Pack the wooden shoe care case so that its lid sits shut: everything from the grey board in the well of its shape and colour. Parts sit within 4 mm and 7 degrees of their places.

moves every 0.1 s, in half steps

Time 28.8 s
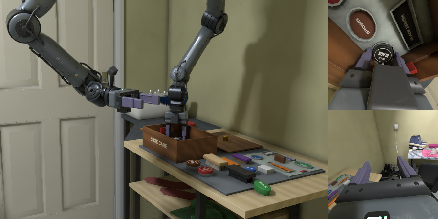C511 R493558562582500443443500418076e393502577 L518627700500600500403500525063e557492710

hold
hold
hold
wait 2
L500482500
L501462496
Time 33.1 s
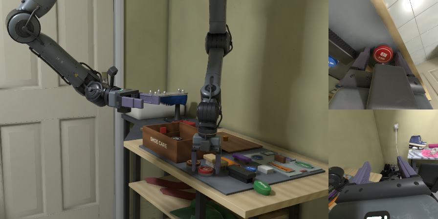C511 R493558562582500443443500418076e393502577 L542628605500600500403500524074e557516673

hold
hold
hold
hold
hold
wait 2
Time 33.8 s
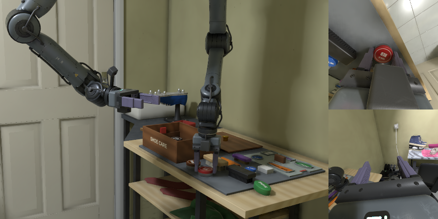C511 R493558562582500443443500418076e393502577 L542628605500600500403500525054e557516673

L500484500
L499466504
L499448527
L499436552
L498438575
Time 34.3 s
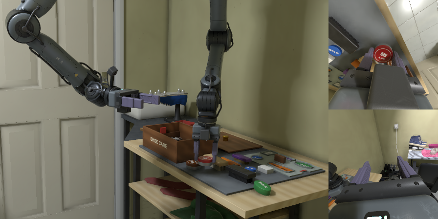C511 R493558562582500443443500418076e393502577 L542617610500600500403500524054e559512683

L498446587
L496454596
L496458598
L496460598
L498464598
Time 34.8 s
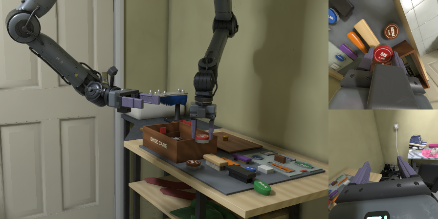C511 R493558562583500443443500417076e392502577 L541604636500600500403500524054e568496704

L497470600
L497476600
L497492592
L499508577
L498518550
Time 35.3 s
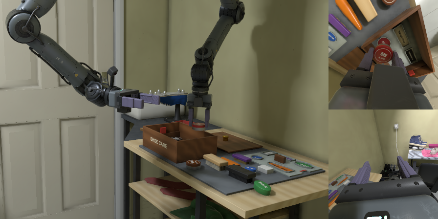C511 R493558562582500443443500418076e393502577 L539600662500600500403500524054e576482714

L500522523
L497516505
hold
hold
hold
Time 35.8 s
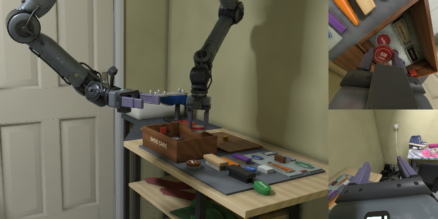C511 R493558562582500443443500418076e393502577 L539603665500600500403500524054e575482714

L500514498
L500532498
L498550499
L500562500
L500566500
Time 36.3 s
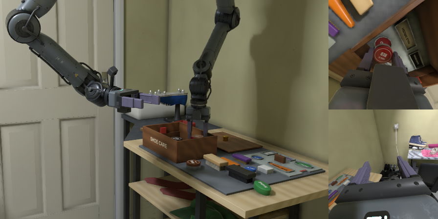C511 R493558562582500443443500418076e393502577 L539616664500600500403500525054e571488711

L500562500
L500548500
L500534500
L500520500
L500510500500500500510
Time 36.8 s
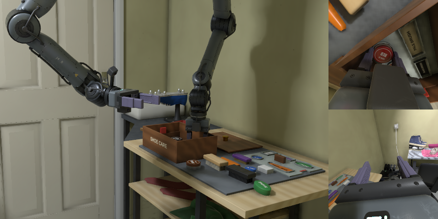C511 R493558562582500443443500418076e393502577 L539626664500600500403500525054e566495706

L500504500500500500507
hold
hold
hold
hold
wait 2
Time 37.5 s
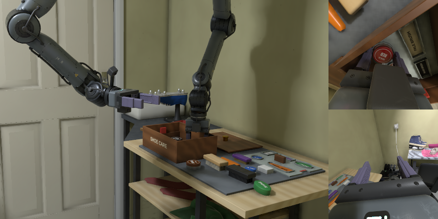C511 R493558562582500443443500418076e393502577 L539627664500600500403500525061e565496706

L500486500
L500468500
L500442502
L500422500500498500500
L504412491500492500500
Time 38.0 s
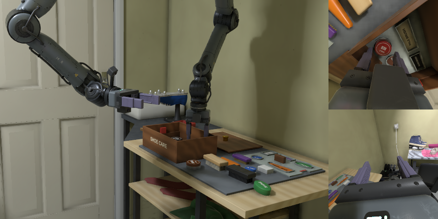C511 R493558562582500443443500418076e393502577 L539614664500600500403500524061e570489711

L509416477500482500500
L518446448500470500500
L527480421500462500500
L532506407500458500500
L533522409500456500500
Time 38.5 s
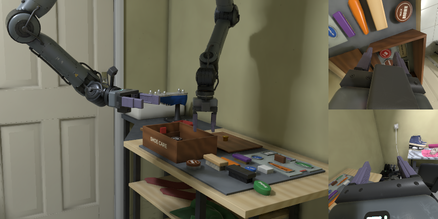C511 R493558562582500443443500418076e393502577 L545603648500600500400500495061e569488712

L532532414500456500500
L530538416500456500500
L527542427500460500500
L519544446500468500500
L511538470500480500500
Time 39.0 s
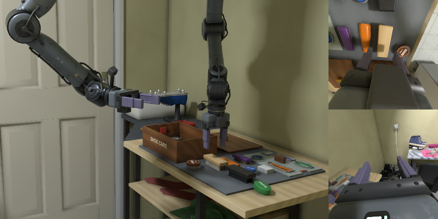C511 R493558562582500443443500418076e393502577 L553614628500600500409500458061e554503699

L505526488500490500500
L501512498
L500504500
hold
hold
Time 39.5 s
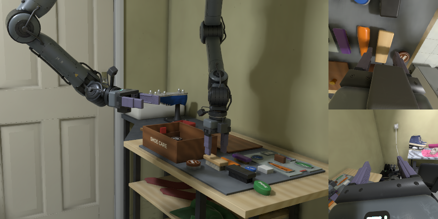C511 R493558562582500443443500418076e393502577 L553618626500600500411500454061e552505696

L500512500
L500526502
L500532500
L500534500
L500526500
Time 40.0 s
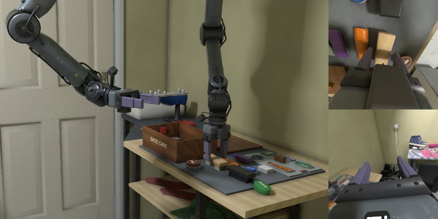C511 R493558562582500443443500418076e393502577 L553624626500600500411500454061e552507692

L500514500
L500506502
hold
hold
L500500500500500500467
L500500500
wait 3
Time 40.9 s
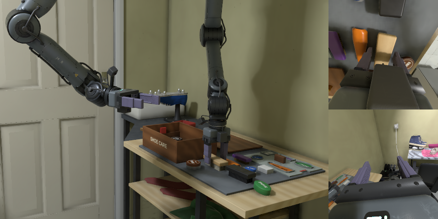C511 R493558562582500443443500418076e393502577 L554626626500600500411500454061e552508691

hold
hold
hold
hold
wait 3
L500486500
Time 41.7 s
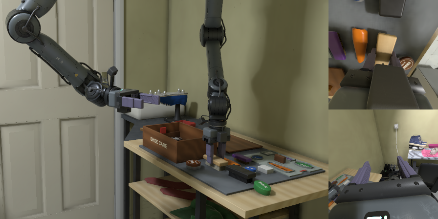C511 R493558562582500443443500418076e393502577 L554626626500600500411500454041e552508691

L500468500
L499444502
L495422505
L487412514500498500500
L475414525
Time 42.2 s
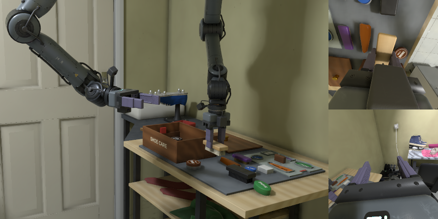C511 R493558562582500443443500418076e393502577 L552609628500600500412500453041e552501701

L458432539500498500500
L442456554500496500500
L431480563
L428498566500498500500
L429508568500498500500e507484513
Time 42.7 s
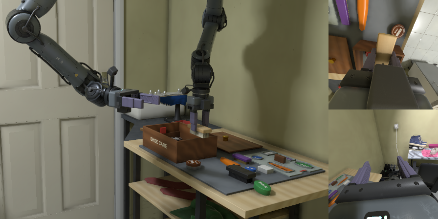C511 R493558562582500443443500418076e393502577 L536599642500600500413500451041e556491712

L430512565500498500500
L437510559500498500500
L443508552
L461504535500498500500
L476500520
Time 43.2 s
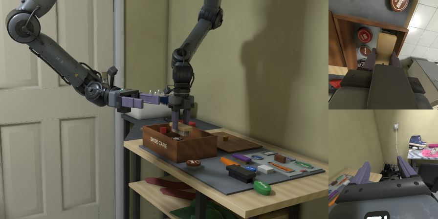C511 R493558562582500443443500418076e393502577 L520601657500600500414500449041e552488715

L488500509
hold
hold
hold
L500514500
L498532500
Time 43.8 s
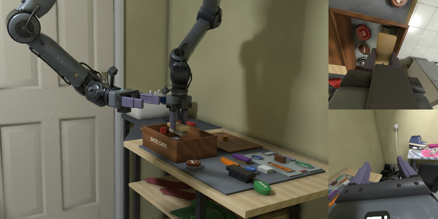C511 R493558562582500443443500418076e393502577 L518603658500600500414500449041e551488714

L498550500
L498562500
L500564500
L500562500
L500550500
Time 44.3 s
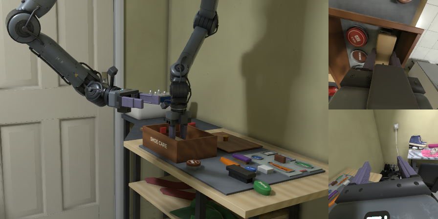C511 R493558562582500443443500418076e393502577 L518619658500600500414500449041e547495708

L500534500
L500520500
L500510500500500500510
L500504500500500500506
hold
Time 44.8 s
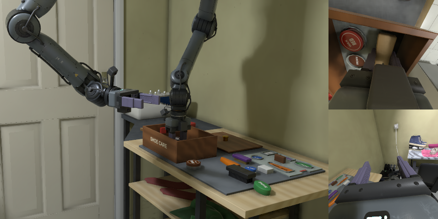C511 R493558562582500443443500418076e393502577 L518624658500600500414500449041e545498705

hold
hold
hold
hold
hold
L500484500
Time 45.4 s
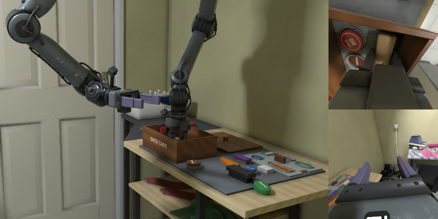C511 R493558562582500443443500418076e393502577 L518624658500600500414500449047e545498705

L500464500500502500500
L503438497500510500500
L505420486500520500500e543476524
R500500500 L515424461500534500500
L526440433500542500500
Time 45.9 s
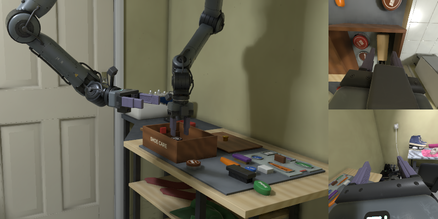C511 R493558562582500443443500418076e393502577 L521606652499600500406499467047e554493710

L534468413500546498500
L535494404500546498527
L537516404500546500500
L535532411500546500500
L526550433500542500500
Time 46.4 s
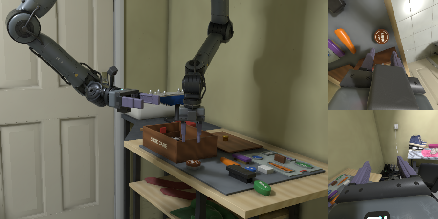C511 R493558562582500443443500418076e392502577 L531609627501600500401501510053e562503698

L515560455500534502500
L509550479500522502500
L502532493500512500500
L500516500
hold
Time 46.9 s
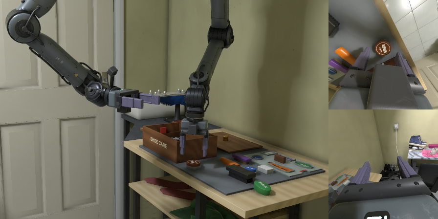C511 R493558562582500443443500418076e392502577 L532619623500600500403500525074e561509689

L500500500
hold
L500502500
L500514500
L500528500
L500536500
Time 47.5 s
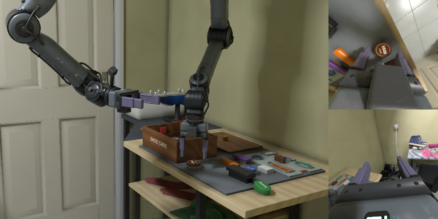C511 R493558562582500443443500418076e392502577 L532622623500600500403500525074e560510688

L500538500
L500528500
L502516500
L500508500
hold
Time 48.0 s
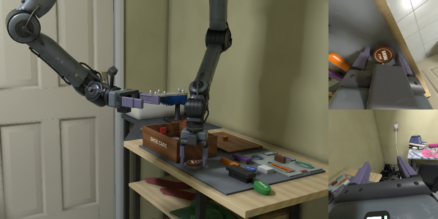C511 R493558562582500443443500418076e392502577 L533628623500600500403500525074e558512684

hold
L500500502500500500468
hold
hold
hold
hold
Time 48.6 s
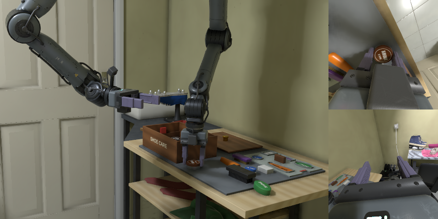C511 R493558562582500443443500418076e392502577 L532628623500600500403500525054e558512684

hold
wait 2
L500482500
L500460500
L501432504
L501410512
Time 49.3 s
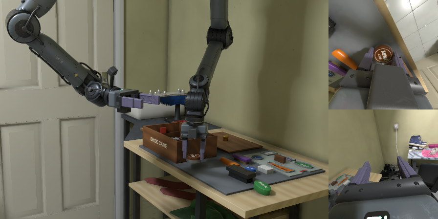C511 R493558562582500443443500418076e392502577 L532620624500600500403500525054e561509689

L499406535
L497416561
L495442586
L495468600
L495488609
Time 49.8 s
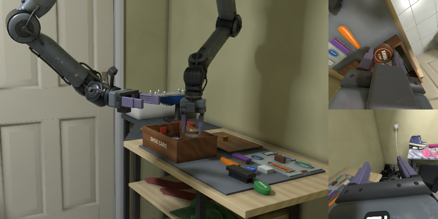C511 R493558562582500443443500418076e392502577 L531601642500600500403500525054e572495704

L495502611
L495510611
L495512609
L495510602
L497508592
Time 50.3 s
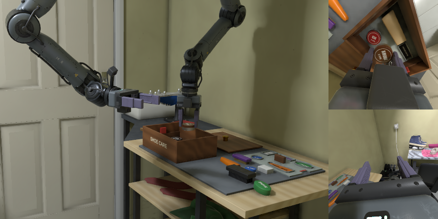C511 R493558562582500443443500418076e392502577 L529603672500600500403500525054e577484712

L496504567
L498500540
L500500516
hold
hold
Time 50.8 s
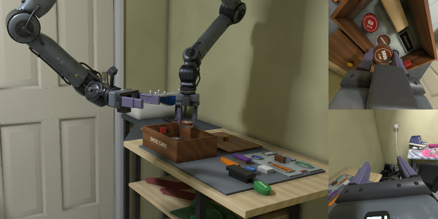C511 R493558562582500443443500418076e392502577 L529603682500600500403500525054e577481714

L500514500
L500532500
L500550500
L500562500
L500566500
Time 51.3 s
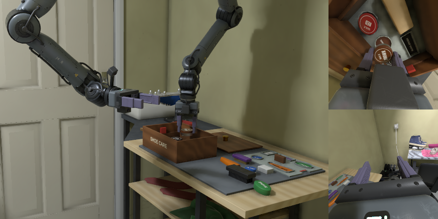C511 R493558562582500443443500418076e392502577 L529614682500600500403500525054e572487712

L500562500
L500550500
L500536500
L500520500
L502510500500500500510
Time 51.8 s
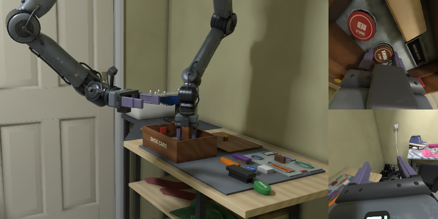C511 R493558562582500443443500418076e392502577 L529626682500600500403500525054e567494707

L500504500500500500507
hold
hold
hold
hold
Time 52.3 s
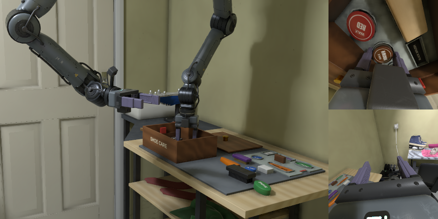C511 R493558562582500443443500418076e392502577 L529627682500600500403500525061e566494707

hold
hold
L500482500
L500460500e526478512
L505432495500496500500
L510414483500490500500
